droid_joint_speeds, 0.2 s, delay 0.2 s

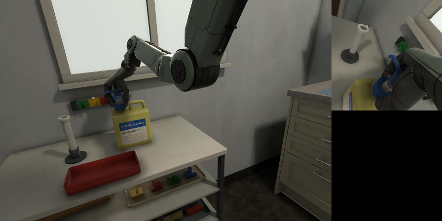R joints 11 22 86 23 -79 -37, 695 -24 213, 0 0 -100, 88 47 0, 46, tips 20 22 149, 31 88 150, 8 88 150, -14 52 68. Torso joints 814. Camera 2 300 414, 71 -62 -33, -68 -73 -8

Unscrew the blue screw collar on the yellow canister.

[-0.04, -0.05, 0.07, -0.12, 0.06, 0.22, 0.57, 0.000, -0.005, 0.000, 0.002, 0.006, 0.001, 0.000, 0.005, 0.001, 0.000, 0.000, 0.000, 0.000]
